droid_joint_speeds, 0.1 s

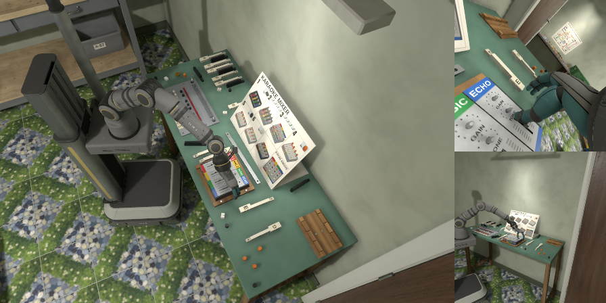R joints 21 45 -12 77 -40 30 70, 549 -353 65, 5 -12 -99, 39 -91 13, 48, tips 13 9 105, 20 70 105, 6 70 106. Torso joints 502. Base. Camera 489 -870 1247, 3 51 -86, 100 -5 1

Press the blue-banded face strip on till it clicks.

[-0.02, 0.08, -0.04, 0.00, -0.02, -0.06, 0.06, 0.39, 0.000, 0.000, 0.000, 0.000, 0.000, 0.000, 0.000, 0.000, 0.000, 0.000, 0.000, 0.000, 0.00]
